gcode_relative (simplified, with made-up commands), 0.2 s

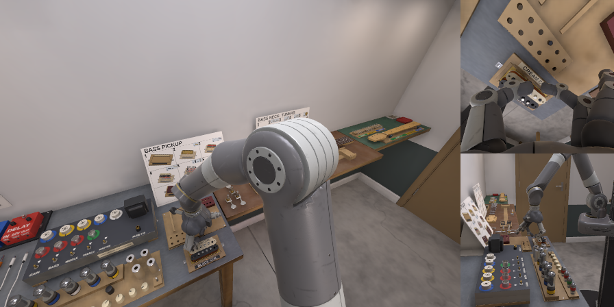R 429 257 43, 1 -2 -100, 91 -42 2, 12, tips 0 -19 158, 30 117 163, 0 17 160, -30 122 160. Base. Camera 29 152 745, 81 -4 -58, -5 -100 0

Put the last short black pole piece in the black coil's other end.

G91 G1 X23.8 Y26.3 Z-3.4 A0.0 B-0.6 C-12.7 S12.5
M100 (index) 0.0 1.7 -1.2
